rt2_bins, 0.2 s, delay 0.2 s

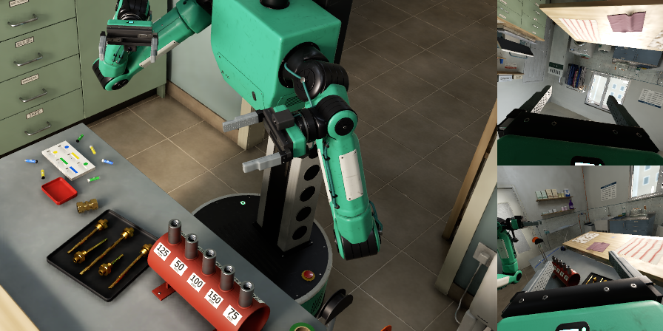R 486 1 417, 50 86 -7, 86 -50 -1, 110. L 480 472 477, 96 -24 -17, 23 97 -5, 110. Camera 1110 1302 1326, -47 -59 -65, -83 56 9

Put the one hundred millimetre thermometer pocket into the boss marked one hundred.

0 128 128 128 128 128 128 0 146 102 96 124 145 129 21
